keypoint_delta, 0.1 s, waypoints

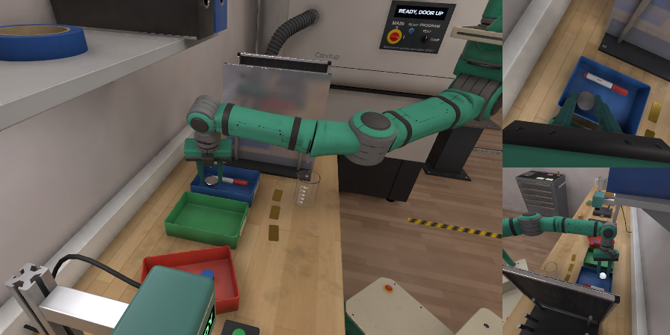R -103 529 732, -2 94 34, 100 0 5, 43. Camera 588, 2 55 84, 100 -4 0

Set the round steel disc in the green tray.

R501484491510499501490500498
